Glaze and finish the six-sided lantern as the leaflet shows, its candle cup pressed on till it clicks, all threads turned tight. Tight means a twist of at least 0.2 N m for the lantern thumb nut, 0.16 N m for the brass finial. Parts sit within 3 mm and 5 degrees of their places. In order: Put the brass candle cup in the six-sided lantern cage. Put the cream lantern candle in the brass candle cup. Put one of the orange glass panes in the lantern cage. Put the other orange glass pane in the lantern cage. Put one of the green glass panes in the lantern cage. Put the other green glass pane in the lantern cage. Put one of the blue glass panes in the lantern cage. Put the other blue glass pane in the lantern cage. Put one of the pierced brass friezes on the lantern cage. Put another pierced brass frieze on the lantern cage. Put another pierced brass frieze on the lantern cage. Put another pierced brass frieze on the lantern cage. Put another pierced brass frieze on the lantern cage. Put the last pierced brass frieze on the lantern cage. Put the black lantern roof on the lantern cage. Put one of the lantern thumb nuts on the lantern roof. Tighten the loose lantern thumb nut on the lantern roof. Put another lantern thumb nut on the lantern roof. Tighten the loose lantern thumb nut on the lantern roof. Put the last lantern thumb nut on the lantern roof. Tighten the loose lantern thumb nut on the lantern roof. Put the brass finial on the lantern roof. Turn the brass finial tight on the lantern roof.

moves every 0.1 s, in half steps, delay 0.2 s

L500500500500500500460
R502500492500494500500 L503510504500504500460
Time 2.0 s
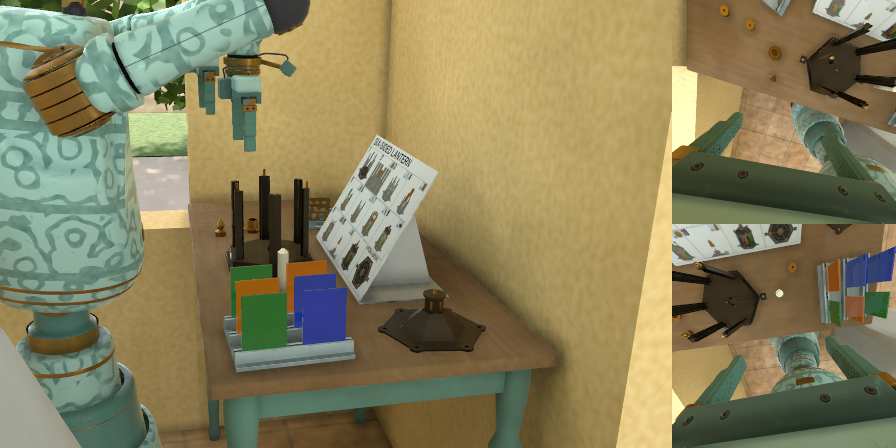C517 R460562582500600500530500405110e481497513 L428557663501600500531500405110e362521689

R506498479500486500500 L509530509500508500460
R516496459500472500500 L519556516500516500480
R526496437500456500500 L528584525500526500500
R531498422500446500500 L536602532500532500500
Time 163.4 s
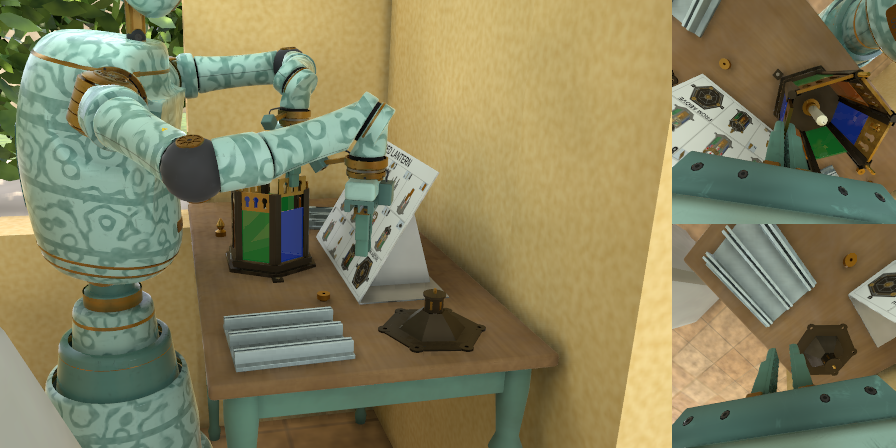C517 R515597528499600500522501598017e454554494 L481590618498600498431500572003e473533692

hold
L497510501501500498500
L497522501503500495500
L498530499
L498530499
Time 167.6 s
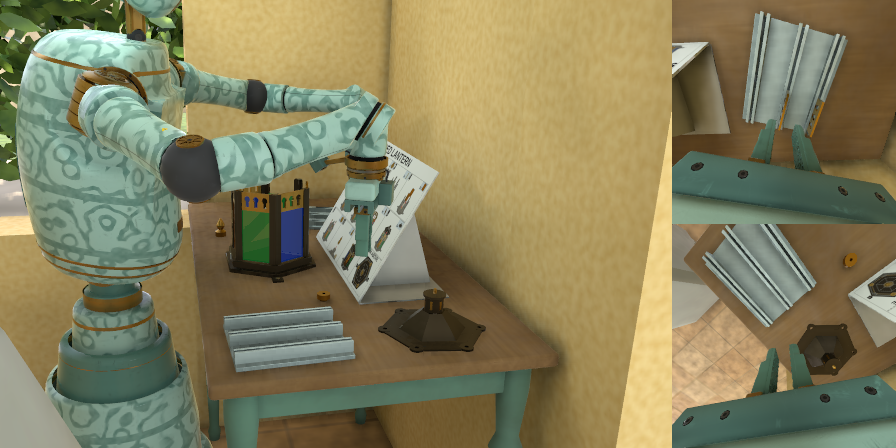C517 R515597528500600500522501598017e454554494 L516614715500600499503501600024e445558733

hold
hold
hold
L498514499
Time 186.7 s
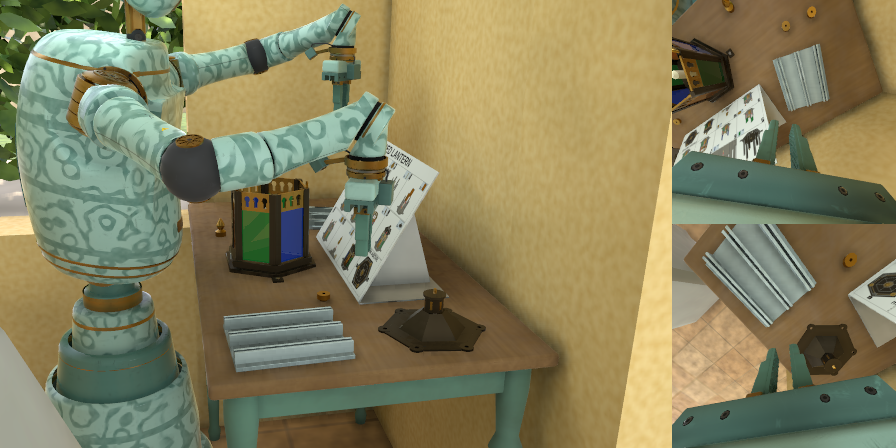C517 R515597528500600500522501598017e454554494 L506561697500600500553500585017e448531732

hold
hold
L498500499
B500499501
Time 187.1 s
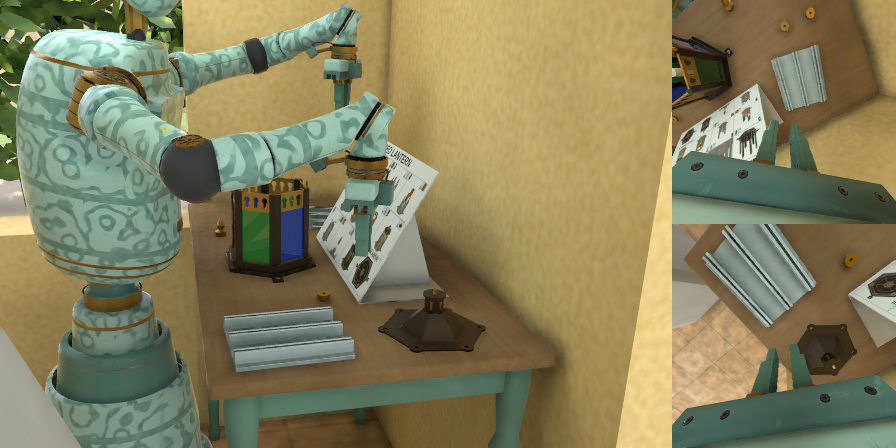C517 R515597528499600500522501598017e454554494 L507560698500600500552500585017e448530733

B498494509
B494485524
B490475541
B487466555
B485459564
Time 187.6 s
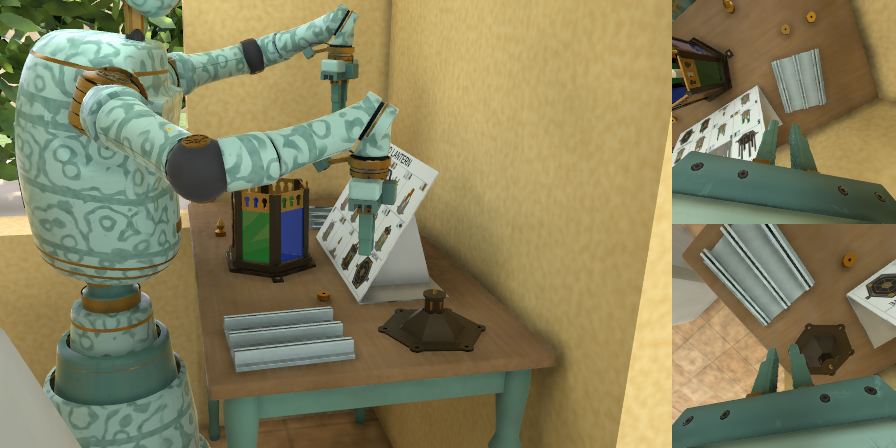C517 R517597530499600499519501598017e456554493 L503561699500600500549500587017e443530732

B485458567
B486458567
B487463560
B489470548
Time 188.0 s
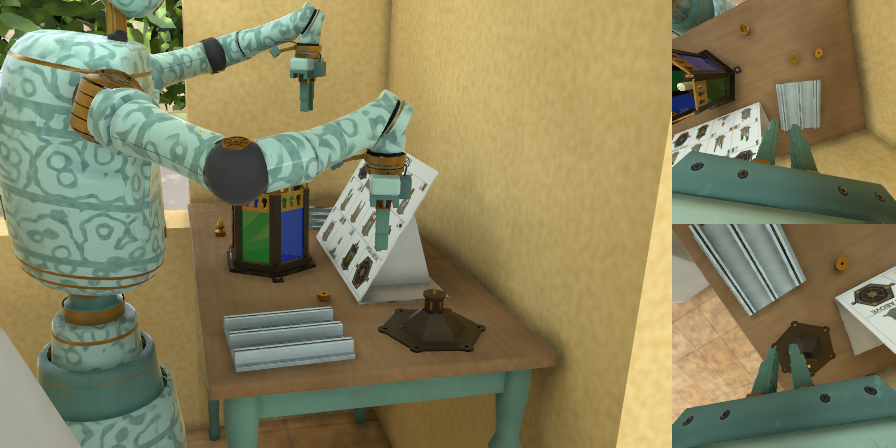C517 R525597538500600500501500600017e472554492 L481560702500600500533500594017e416530724

B492480532
B496491514
hold
hold
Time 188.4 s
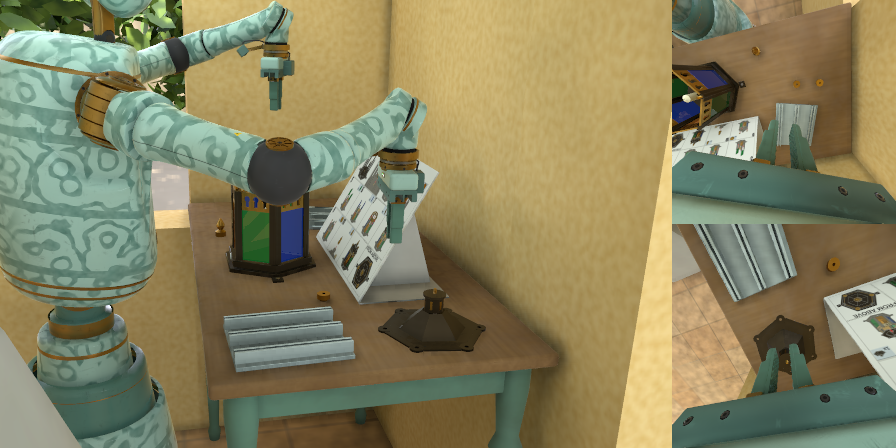C517 R530597546500600500487500599017e484554493 L463560702500600500519500598017e396530715

hold
hold
hold
hold
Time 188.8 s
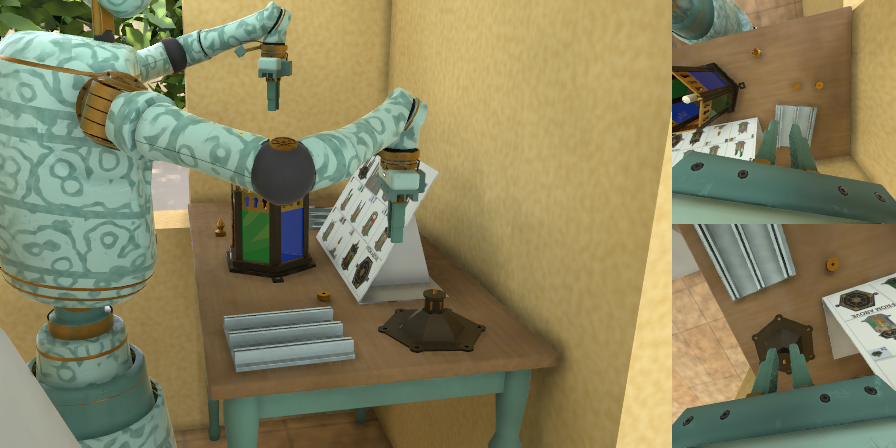C517 R530597547500600499486501599017e485554493 L463560703500600500519500598017e395530715

E497501
E481506
E453513
E424521
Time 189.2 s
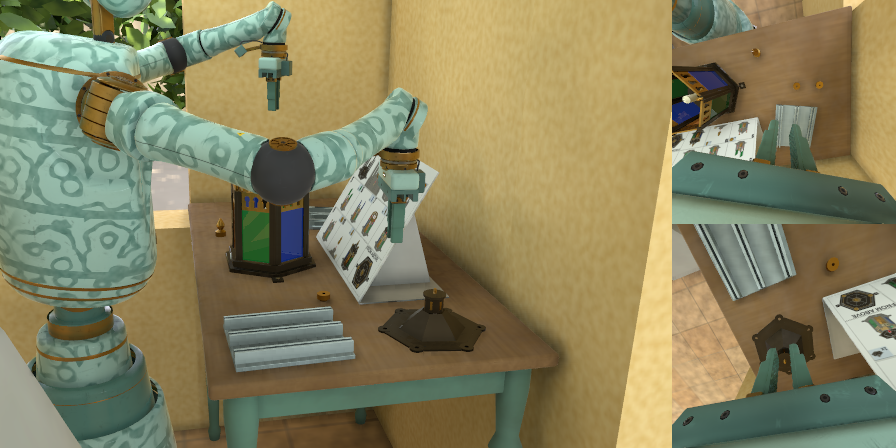C517 R530597547500600499486501599017e484554493 L463560702500600500519500598017e395530715

E409525
E417523
E444516
hold
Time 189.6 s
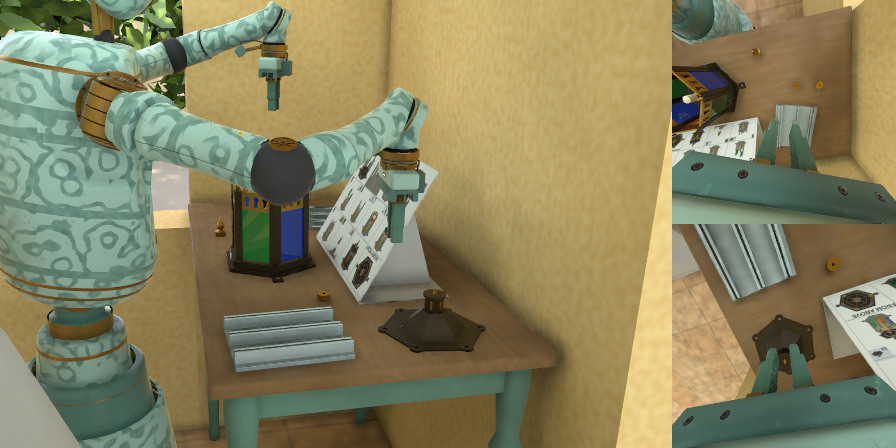C517 R530597547500600499486501599017e484554493 L463560702500600500519500598017e395530715

hold
hold
hold
hold
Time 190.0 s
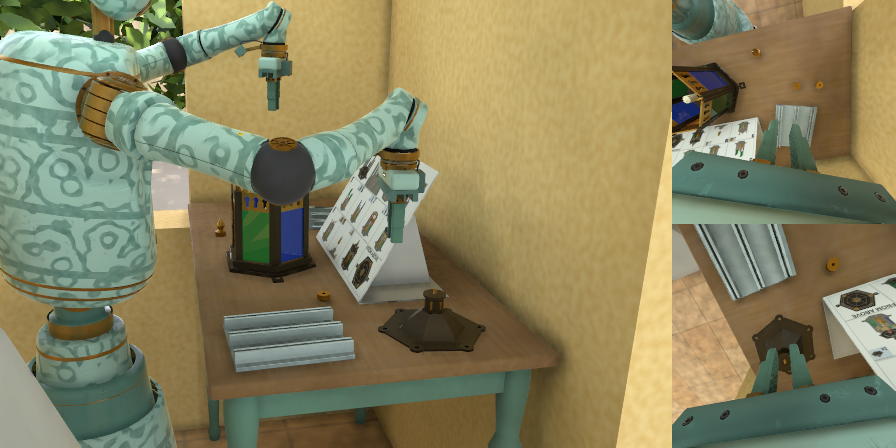C517 R530597547500600499486501599017e484554493 L463560702500600500519500598017e395530715

hold
R507506499500510500540
R518516499500522500540
R530528500500538500540
R542538499500552500500
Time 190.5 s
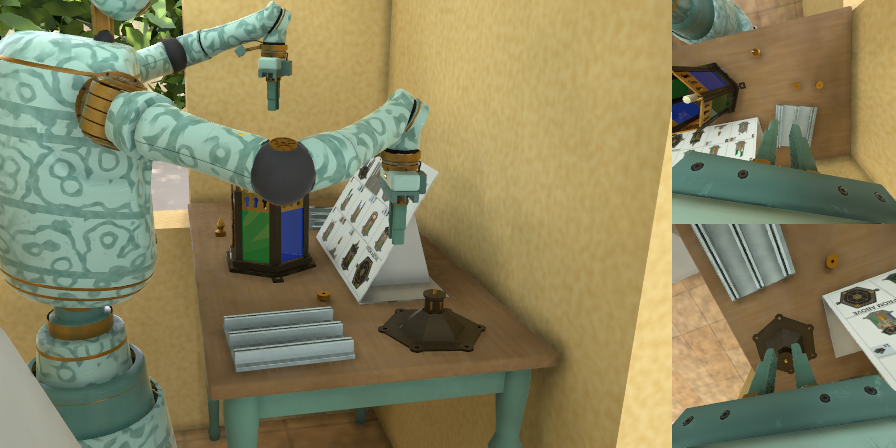C517 R531598546500600499491501600038e485554493 L463560702500600500519500598017e395530715

R549544497501562498500
R551548498501564498500
R551546498499562497500
R546542498499558497500
